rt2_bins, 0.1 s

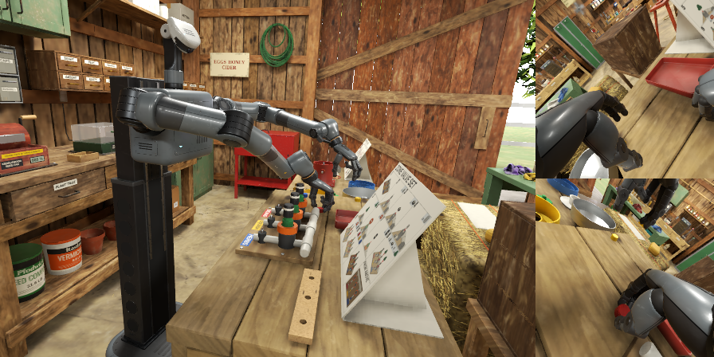R 549 253 20, 0 0 -100, 83 55 0, 17, tips 16 28 123, 25 62 125, 6 61 124, -13 40 64. L 610 414 129, -1 1 -100, -99 17 1, 70, tips 17 -3 124, 27 -90 125, 6 -90 125, -13 -40 67. Base. Camera 784 -913 431, -36 90 -25, 92 38 4

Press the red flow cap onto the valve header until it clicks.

0 122 127 136 128 128 136 249 128 128 128 128 128 128 128 128 128 128 128 128 128 128 128 128 128 128 69 128 128 128 128 128 128 128 128 128 128 128 128 128 128 128
